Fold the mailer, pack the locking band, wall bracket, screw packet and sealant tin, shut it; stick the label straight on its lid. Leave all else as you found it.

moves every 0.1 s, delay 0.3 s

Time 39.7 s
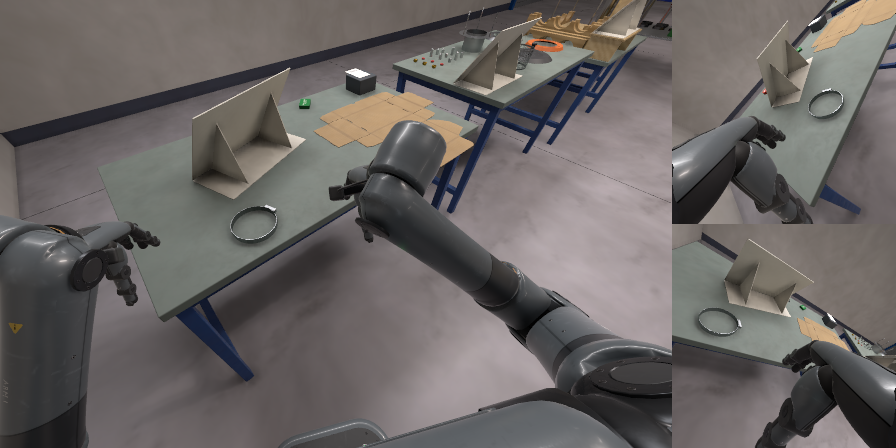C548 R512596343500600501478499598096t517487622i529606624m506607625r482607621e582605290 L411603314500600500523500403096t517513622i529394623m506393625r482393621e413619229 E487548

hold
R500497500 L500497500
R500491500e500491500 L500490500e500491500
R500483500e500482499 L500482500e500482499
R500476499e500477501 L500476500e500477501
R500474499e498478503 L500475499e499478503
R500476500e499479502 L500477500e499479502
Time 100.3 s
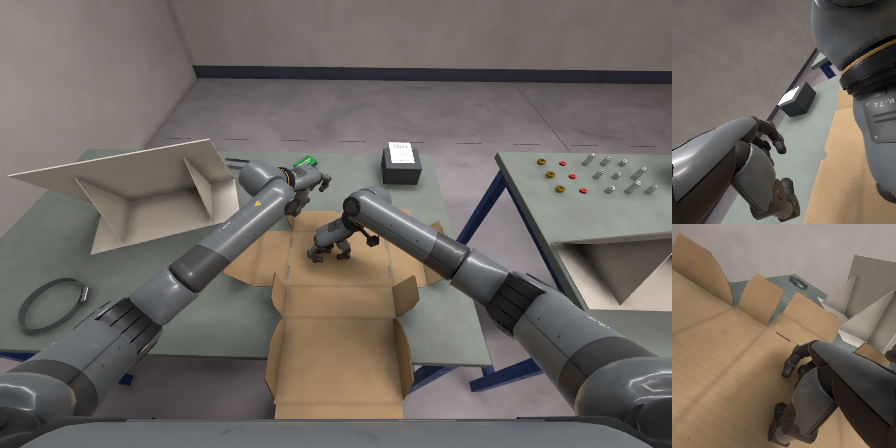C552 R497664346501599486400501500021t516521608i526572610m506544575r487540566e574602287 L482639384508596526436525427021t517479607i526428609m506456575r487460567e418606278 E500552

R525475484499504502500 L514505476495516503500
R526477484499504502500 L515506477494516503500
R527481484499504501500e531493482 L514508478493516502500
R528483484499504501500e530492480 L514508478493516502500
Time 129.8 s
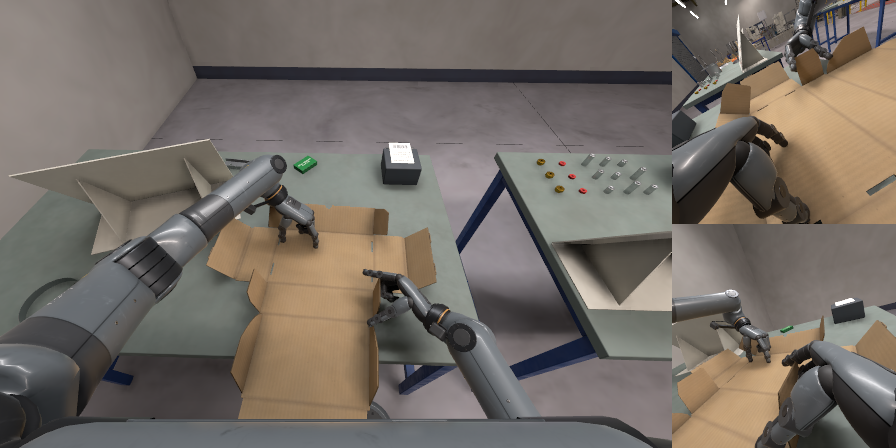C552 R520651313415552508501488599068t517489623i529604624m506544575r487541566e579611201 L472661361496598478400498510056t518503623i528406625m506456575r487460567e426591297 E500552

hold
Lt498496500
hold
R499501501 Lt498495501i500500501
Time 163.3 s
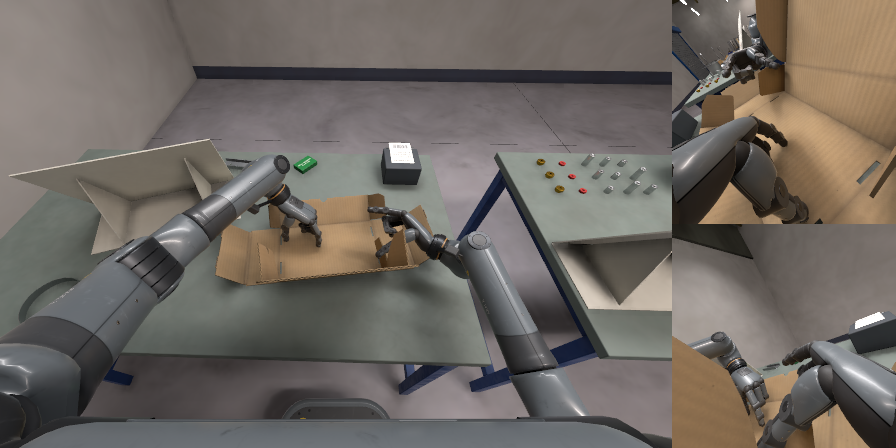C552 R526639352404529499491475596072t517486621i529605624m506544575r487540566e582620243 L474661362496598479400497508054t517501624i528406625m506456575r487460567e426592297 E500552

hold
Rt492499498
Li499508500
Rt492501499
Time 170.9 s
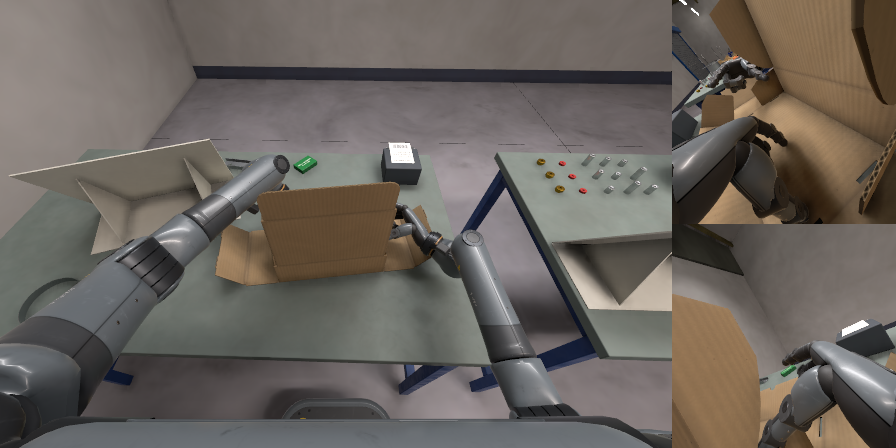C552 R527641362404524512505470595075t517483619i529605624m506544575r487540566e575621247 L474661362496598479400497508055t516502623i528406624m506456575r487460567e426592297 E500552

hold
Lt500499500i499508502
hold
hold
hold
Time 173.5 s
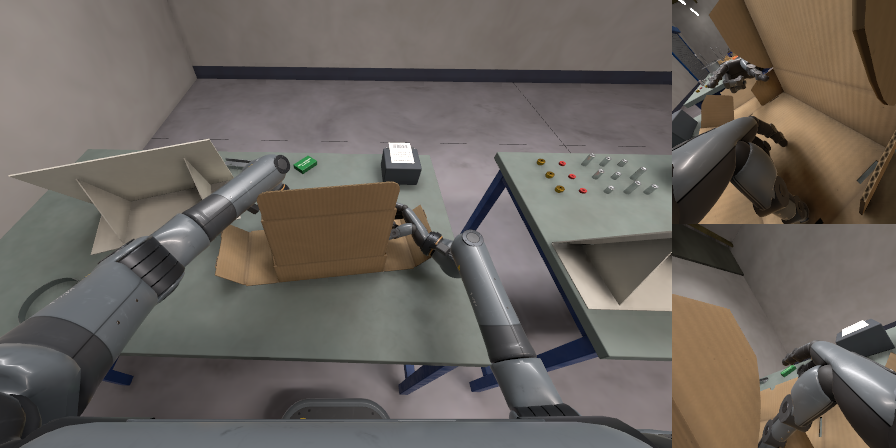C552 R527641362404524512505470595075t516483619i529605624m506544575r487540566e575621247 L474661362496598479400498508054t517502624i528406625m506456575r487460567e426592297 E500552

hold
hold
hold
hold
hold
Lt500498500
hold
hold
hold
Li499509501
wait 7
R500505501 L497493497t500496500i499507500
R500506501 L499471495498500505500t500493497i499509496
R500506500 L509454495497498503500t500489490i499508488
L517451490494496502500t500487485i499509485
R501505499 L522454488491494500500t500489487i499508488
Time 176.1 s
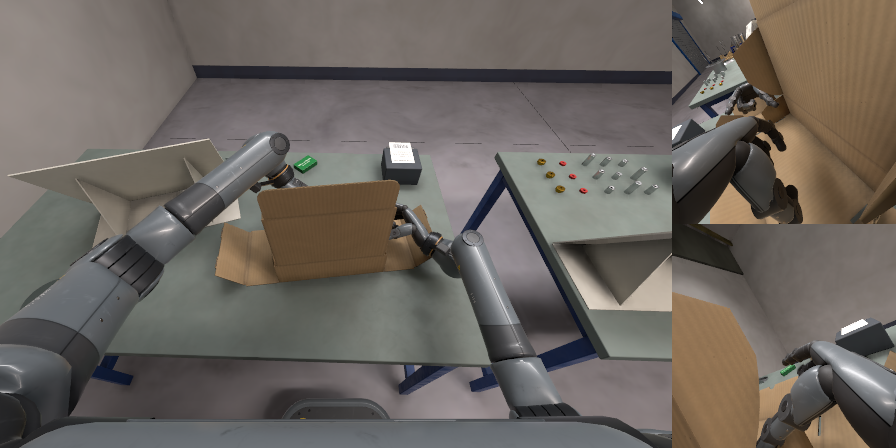C552 R527642362404524512504471595074t519484619i529605624m506544575r487540566e575621247 L481637355495595468400495501027t517484609i527424610m506456575r487460567e419588296 E500552

Rt492499499 L531463483487491499500t500498499i500504499r500500501
L530464483487491499500i500501500m500500501r500500501
Rt491499498 L528465481489492499500t500492498i499509497m500500498r500500499
L520477470494495499500t500500501i500500501m500500499r500500499
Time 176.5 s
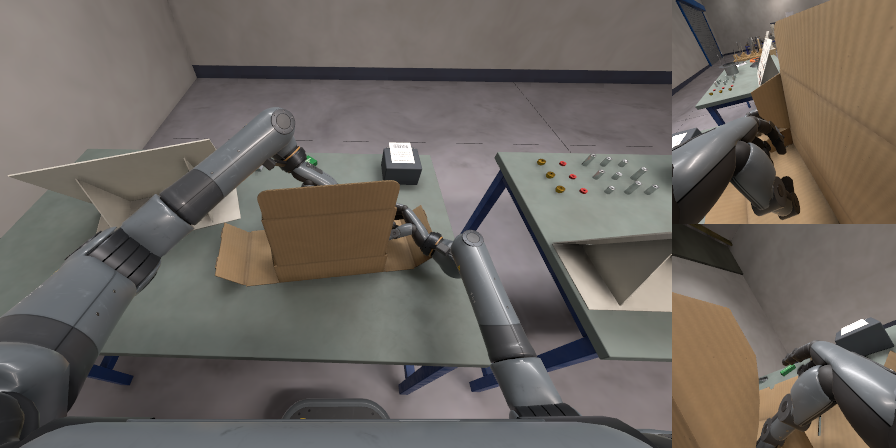C552 R527642362404524512504471596074t518484620i529605624m506544575r487540566e575621246 L494619347501588453401495490018t518477607i526431608m506456575r487460566e420586298 E500552

L512493458499498499500t500497500i500502500
Rt491499499 L507503451504499500500t500503501i501495502m500500501r500500501
L506509449507500501500
Rt490500499 L506516450508500501500i500496501
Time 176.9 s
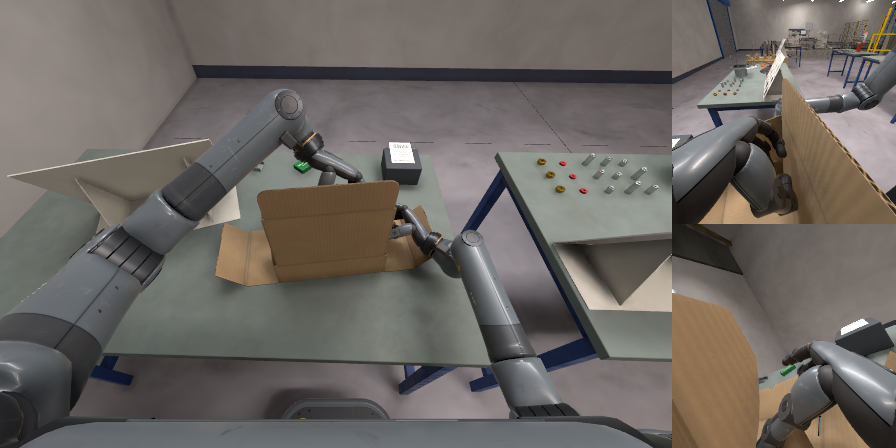C552 R527642362404524512505471596074t518484619i529605624m506544575r487540566e575621246 L504607335507582443402495481013t517474607i526434608m506456574r487460566e418589295 E500552

L506523452509501500500i500497501
L506531456509501501500
L505537462508500501500
Rt490500498 L504542469509500501500i500499501
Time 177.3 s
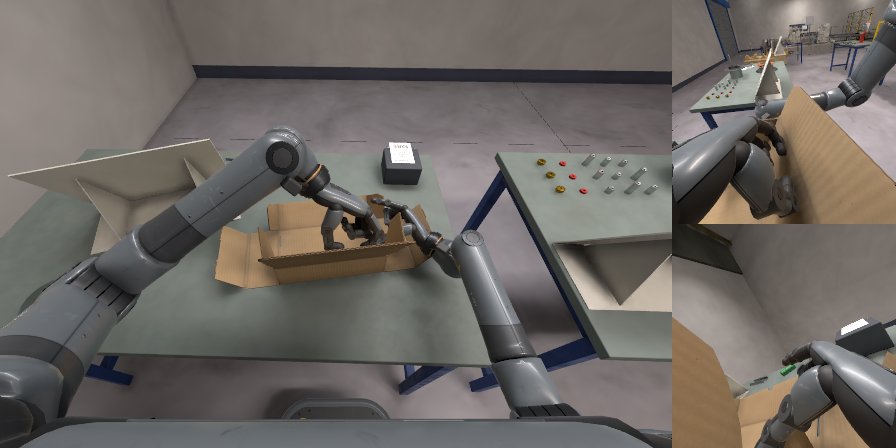C552 R527642362404524512504471596074t518484620i529605624m506544575r487540566e576621246 L507612314506588453402496480017t517476607i526431608m506456575r487460567e409596284 E500552

Rt490499498 L503546476510500501500
L503549483511500501500
L502551490511500501500
L500549497510500501500i500500501
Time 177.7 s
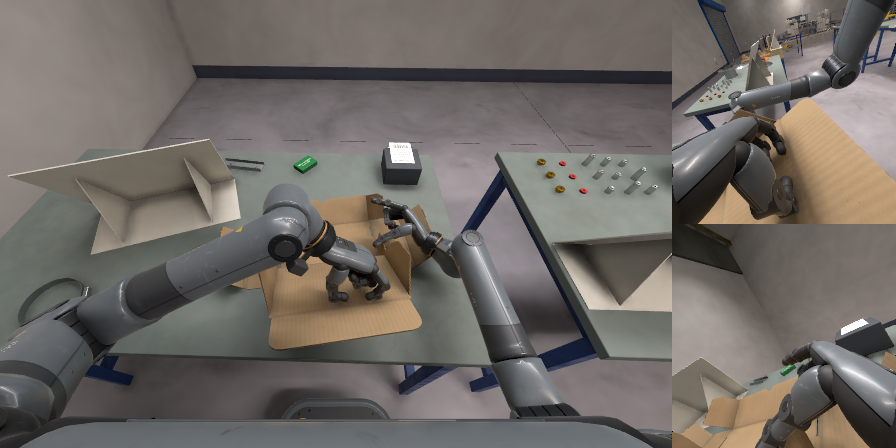C552 R527642362404524512504471596074t517484619i529605624m506544575r487540566e576621247 L509631297504595468402497479017t517476607i526430609m506456575r487460567e404602272 E500552

L499547502510500502500
L499542506509500502500
L499532508506500501500i500501499
L500501502500500500500
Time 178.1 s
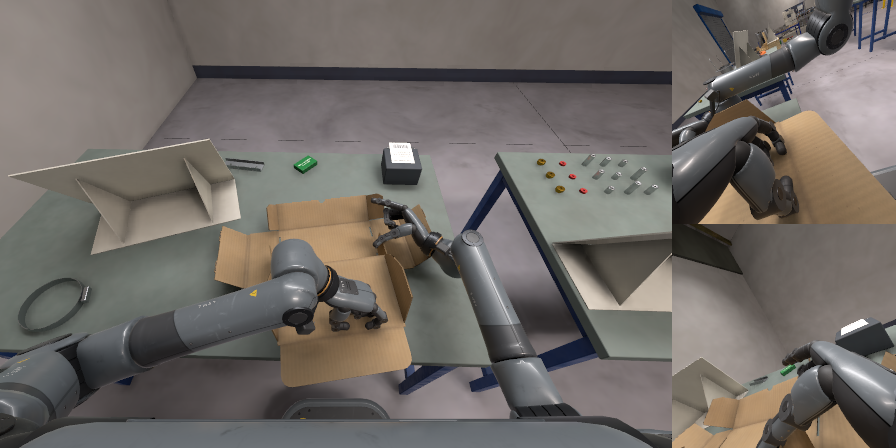C552 R527642362404524512504471596074t517484619i529605624m506544575r487540566e576621247 L510652295502598483402499479017t517476607i526430610m506456575r487460567e404607263 E500552

L500469496494500499500
L500454497491500499500
L500451502490500499500t499500501
L499451511490500499500
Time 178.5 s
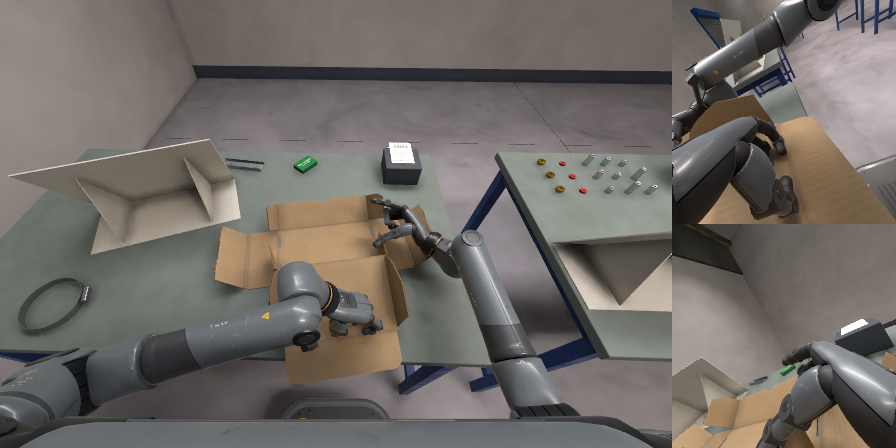C552 R527642362404524512505471596074t517484619i529605624m506544575r487540566e575621247 L509655295502599485402499479017t518476607i526431609m506456575r487460567e404607262 E500552

L498452518490501499500
L497455524490501499500
L497458529490500499500
L497461533491500500500
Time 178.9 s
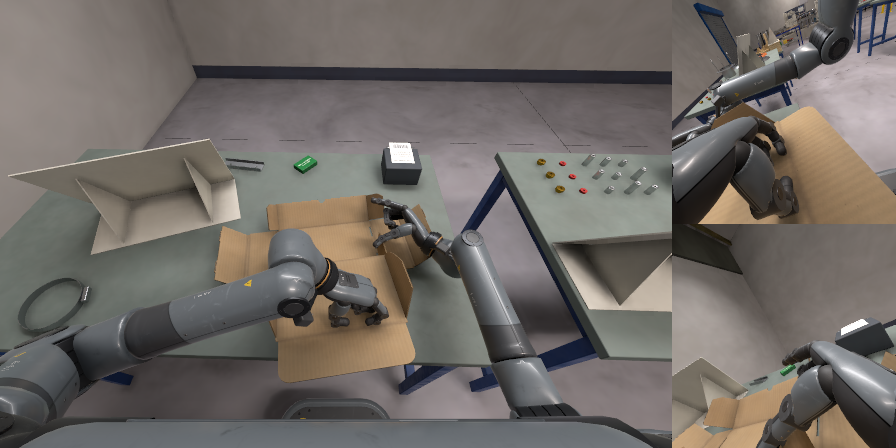C552 R527642362404524512505471596074t517484619i529605624m506544575r487540566e576621247 L509631297504595470402498479017t517477608i526431609m506456575r487460567e404601272 E500552

L495466536492500500500t501500499
L487480540498498500500
L478494543505496501500
L473502543508495502500
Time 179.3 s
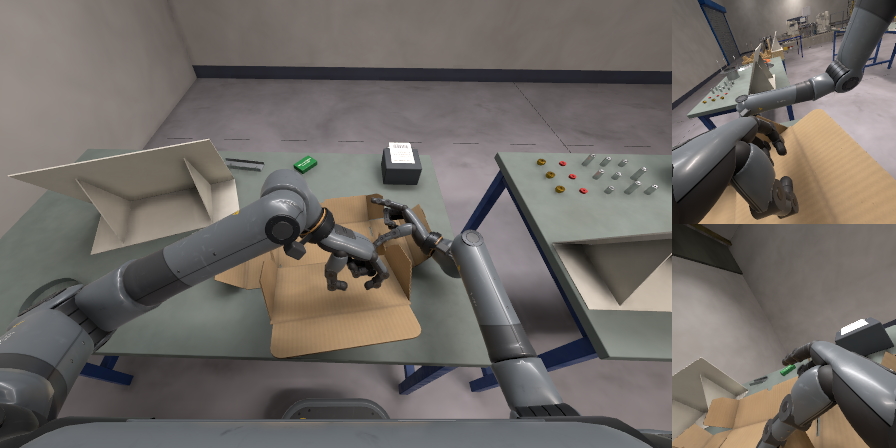C552 R527642362404524512505471596074t517484619i529605624m506544575r487540566e576621246 L508616308505591459402496480017t517477608i526431609m506456575r487460567e407595284 E500552

L472504542509494502500
L472506541510493502500
L470508540511493502500
L469510537511494502500
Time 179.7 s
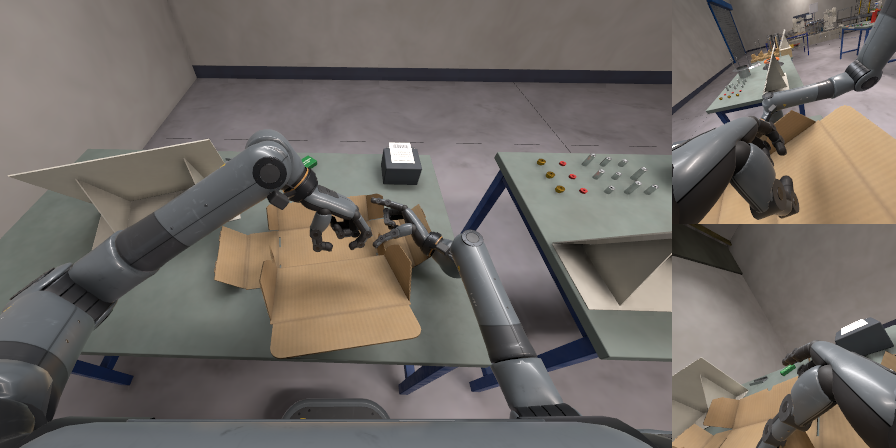C552 R527642362404524512505471596074t517484619i529605624m506544575r487540566e576621247 L498613326506594465404496474017t518476607i526431609m506456575r487460567e404590285 E500552

L468512536511493502500
L467514535512492502500
L467517533512493503500
L467519532512493503500
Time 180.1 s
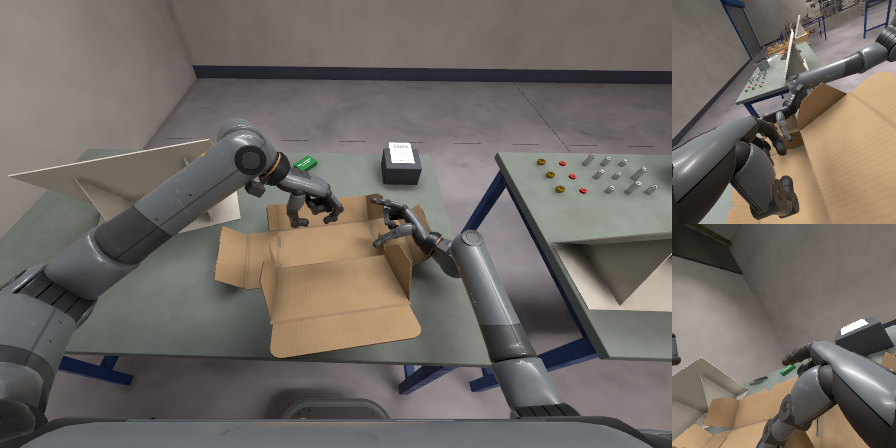C552 R527642362404524512505471596074t517484619i529605624m506544575r487540566e576621247 L485616344506598482407499464017t518476607i526431609m506456575r487460567e399589282 E500552

L467521531512492502500
L468522531512492502500
L468523531512493503500
L470525531512493503500
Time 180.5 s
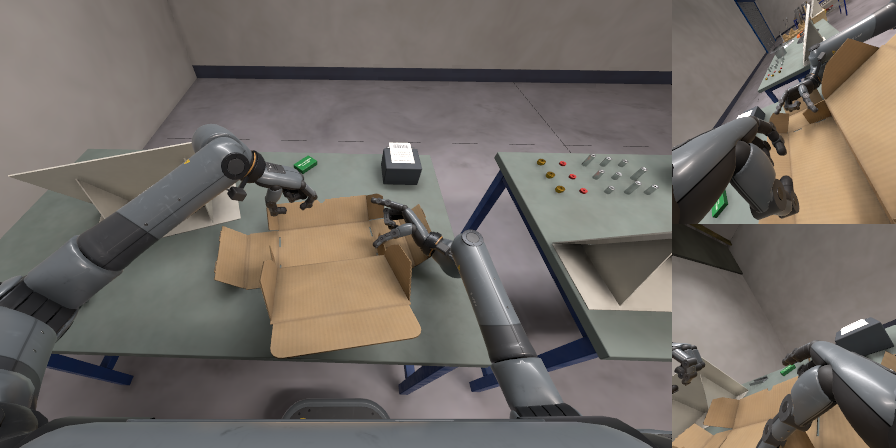C552 R527642362404524512505471596074t517484619i529605624m506544575r487540566e576621246 L469623358503600500411503454017t518476607i526431609m506456575r487460567e395589277 E500552

L473524530511493502500
L484516519
L495506507502499501500
hold
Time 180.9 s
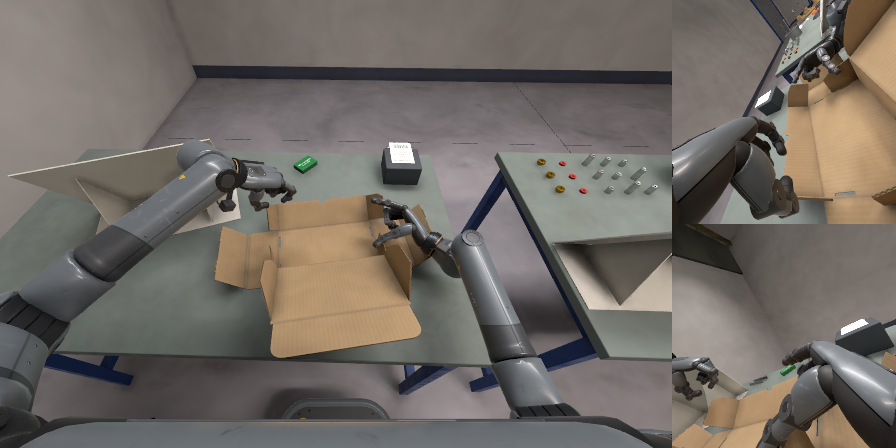C552 R527642362404524512505471596074t517484619i529605624m506544575r487540566e576621247 L455633372499598517417509445017t518476607i526431609m506456575r487460567e395592273 E500552

hold
hold
hold
L501501501
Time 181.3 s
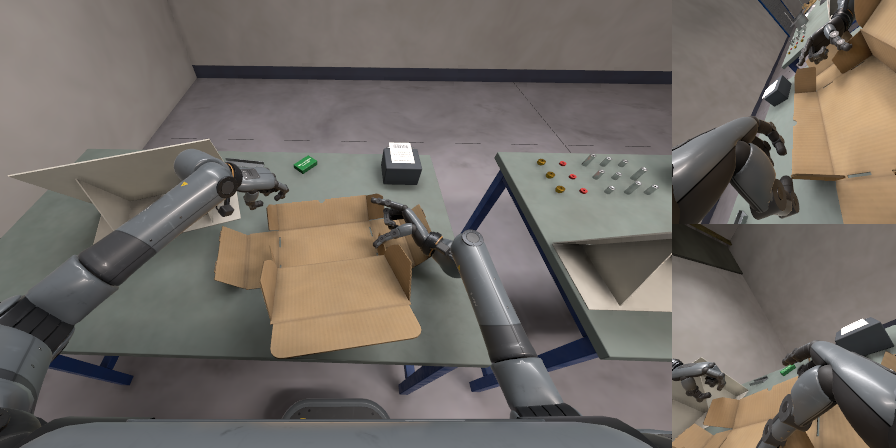C552 R527642362404524512505471596074t517484619i529605624m506544575r487540566e575621247 L452636375497598521418510444017t518476607i526431609m506456575r487460567e395592273 E500552

L502501501
hold
hold
hold
hold
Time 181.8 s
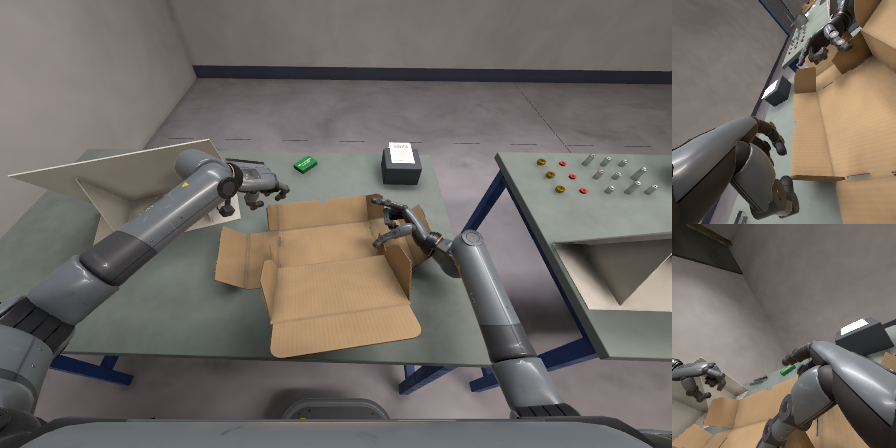C552 R527642362404524512505471596073t517485620i529605624m506544575r487540566e576621247 L453636375497598521418510444017t518476607i526431609m506456575r487460567e396593273 E500552

hold
hold
hold
hold
hold
hold
hold
hold
hold
hold
Rt491499499
hold
hold
hold
Rt491499498
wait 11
Rt492499498
hold
hold
R501506500
hold
hold
hold
hold
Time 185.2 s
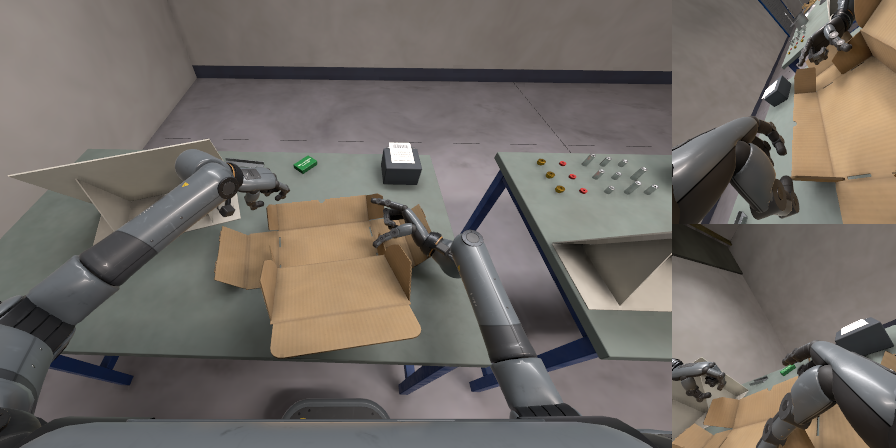C552 R527642362404524512504471596073t517485620i529605624m506544575r487540566e575621247 L453636375497598521418510444017t518476607i526431609m506456575r487460567e396593273 E500552

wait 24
L500502500
L498513497500499500500
L497524494500497500500
L498522495
L499514499
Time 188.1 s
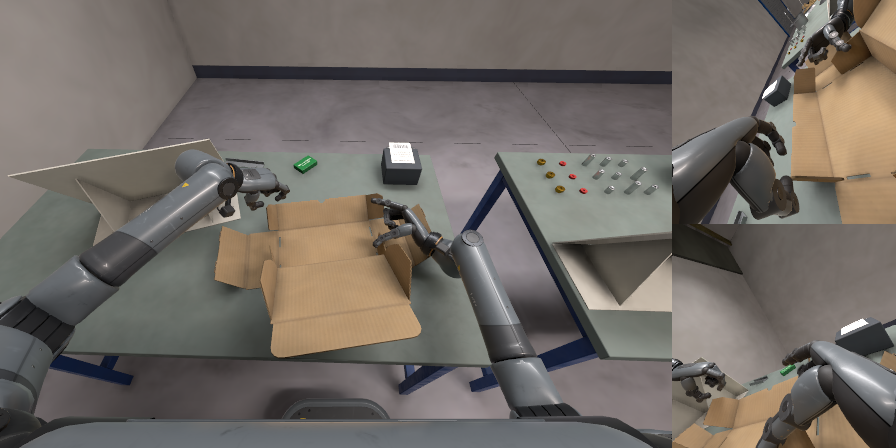C552 R527642362404524512504471596073t517485620i529605624m506544575r487540566e575621247 L452638374497598521418510443017t518476607i526431609m506456575r487460567e395593272 E500552

L500507501
hold
hold
hold
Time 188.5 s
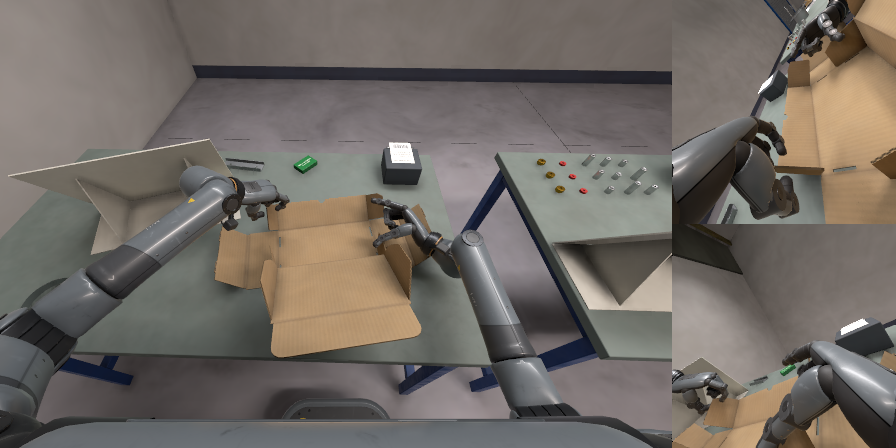C552 R527642362404524512504471596073t517485620i529605624m506544575r487540566e575621247 L452644373497598521419510442017t518476607i526431609m506456575r487460567e396596270 E500552

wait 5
L501501502t500497500i500503500
L502502502t500495500i500505500
L503502502
L503501501i500505500
Li500505500
Lt500499500i500505500
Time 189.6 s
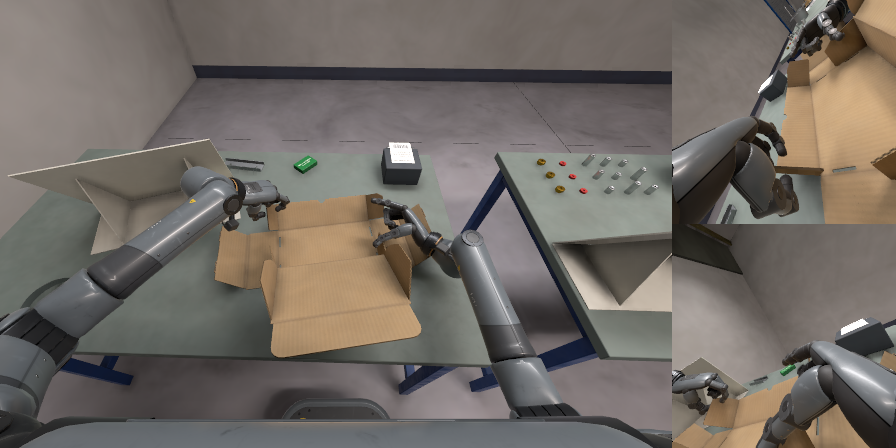C552 R527642362404524512504471596072t517485620i529605624m506544575r487540566e575621247 L452645373497598521419510442012t518473607i526434609m506456575r487460567e396596270 E500552

Lt500498500i500505500
Lt500497500i500505500
Lt500501500i500505500
Li500505500
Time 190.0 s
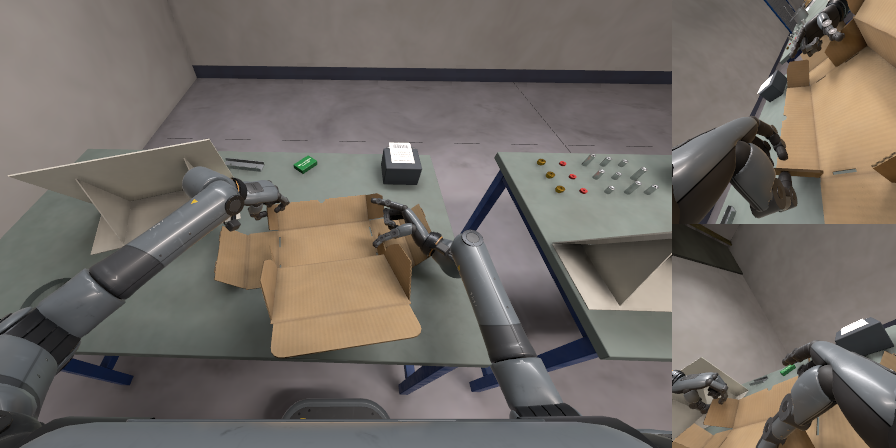C552 R527642362404524512504471596072t517485620i529605624m506544575r487540566e575621247 L453645373497598521419510442007t518471607i525440609m506456575r487460567e397596271 E500552

Li500505500
Lt500499500i500501499
Lt501493498i500505497m500500498r500500498
Lt501487495i499509493m500500497r500500497
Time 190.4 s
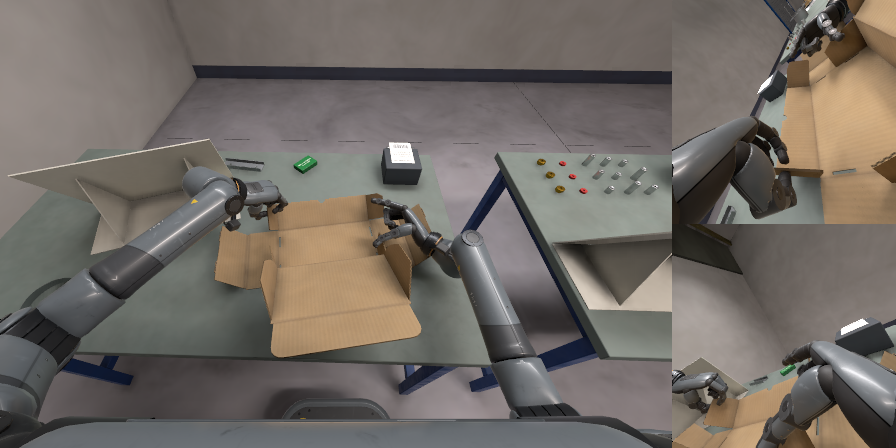C552 R527642362404524512504471596072t517485620i529605624m506544575r487540566e575621247 L453645373497598521419510442004t518471607i525446609m506456575r487460567e397596271 E500552

Lt502484493i499512492m500500497r500500497
Lt501490496i499508495m500500497r500500497
Lt501491497i499508496m500500497r500500497
Lm500500497r500500497
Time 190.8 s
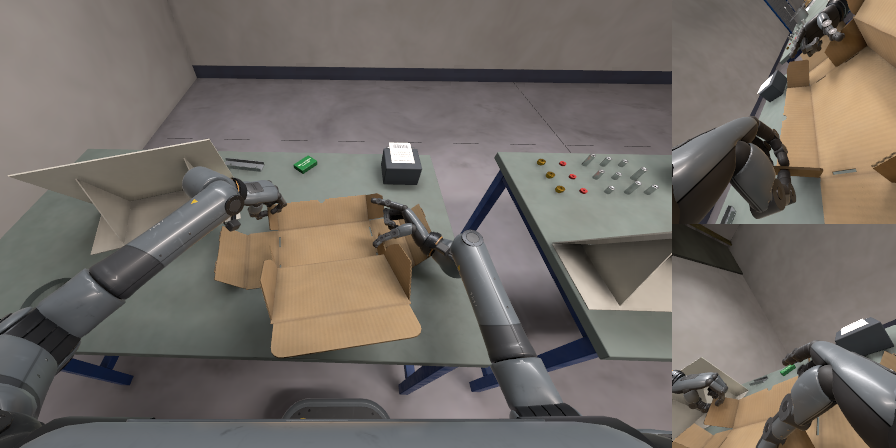C552 R527642362404524512504471596072t517485620i529605624m506544575r487540566e575621247 L453645373497598521419510442000t518467606i524450607m506456573r487460564e397596270 E500552

Lt502490496i499510494m500500497r500500497
Lt502489496i499511494m500500497r500500497
L500501501500500500500i499511493m500500497
Lt503488495m500500497r500499498
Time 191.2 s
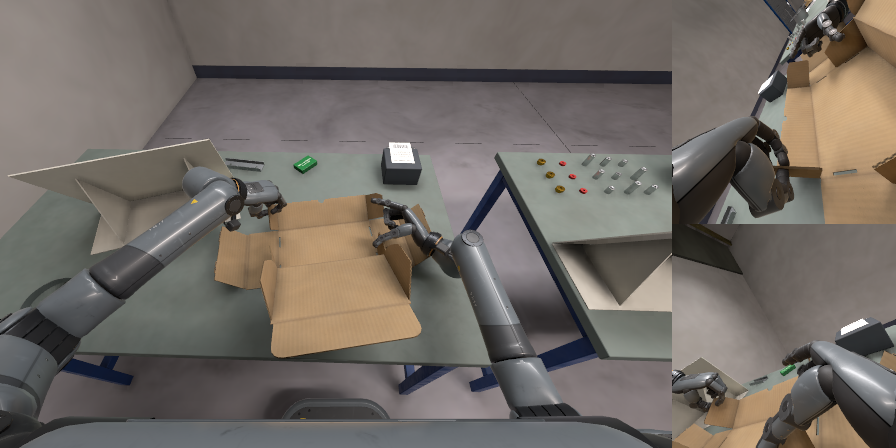C552 R527642362404524512505471596072t517485620i529605624m506544575r487540566e575621247 L453644373497598521419510442000t517466607i524450608m506456569r487460561e397596271 E500552

Lt503487493i499512491m500500497
Lt503486493i499514490m500499498r500499499
Lr500499499
Lt504486493r500499499
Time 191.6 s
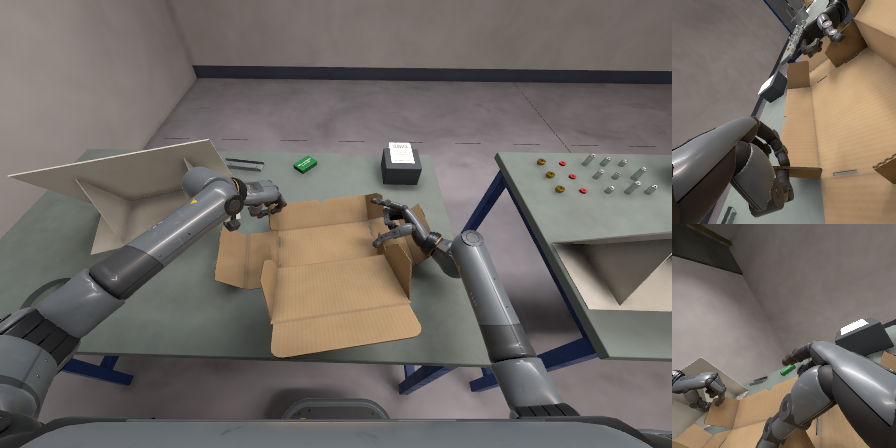C552 R527642362404524512505471596072t517486620i529605624m506544575r487540566e575621247 L453644373497598522419510442000t517465607i524450608m506456565r487459558e396596270 E500552

L499502501r500499499
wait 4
L501503495499500500500
L502504488
L502505484
L501507483498500500500
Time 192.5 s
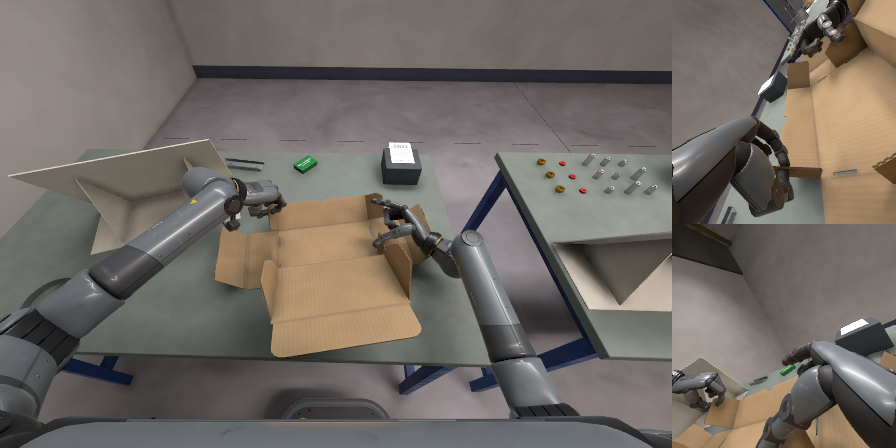C552 R527642362404524512505471596072t517486620i529605624m506544575r487540566e575621247 L453644373497598522419511442000t517465607i524450608m506455564r486457556e396596270 E500552

L502510483
L502511483498500500500
L502513482
L502514483498499500500
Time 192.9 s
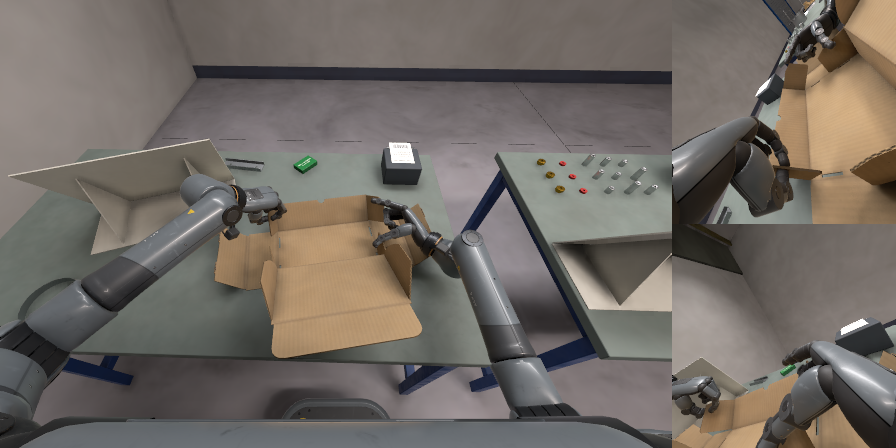C552 R527642362404524512505471596072t517486620i529605624m506544575r487540566e575621247 L454646366498598520419510442000t516465607i524451608m506455564r486457556e394597265 E500552

L502516484497499501500
L503518485
L502519487498500500500
L500519489t508485492
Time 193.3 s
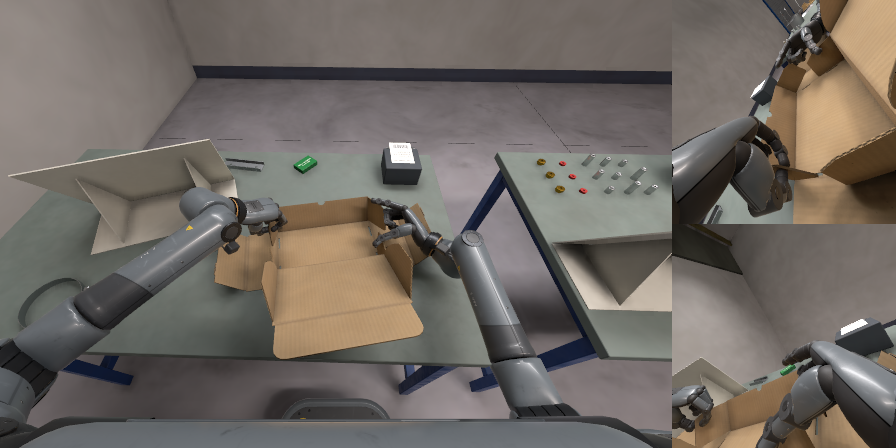C552 R527642362404524512505471596071t517487620i529605624m506543575r487540566e575621247 L455649359498598519419510442000t515465607i524451608m506455563r486457556e393599259 E500552

L499516493
hold
hold
Rt493497498 L498512499
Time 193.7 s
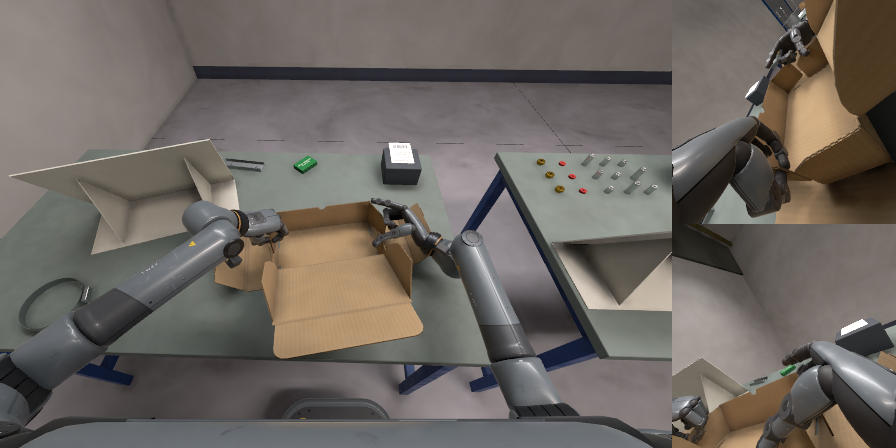C552 R527642362404524512505471595071t516487620i529605624m506544575r487540566e575621247 L456653354497598520419510442000t513466608i524454607m506454561r486457556e392600256 E500552

Lt510484490i499510491
hold
hold
hold
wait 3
